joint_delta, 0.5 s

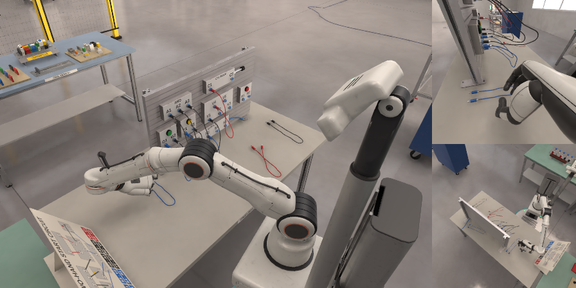R joints -18 55 66 -75 103 144, 736 8 102, 40 -37 -84, -68 -74 0, 10, tips 24 44 155, 25 90 157, 9 61 105, -14 57 94, -30 55 85. Torso joints 531. Base. Camera -40 662 1093, 40 -67 -63, -85 -52 1

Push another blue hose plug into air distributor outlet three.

R500497503501500501499t500500499i500499500m500500500r500500500l500500500 B560444500
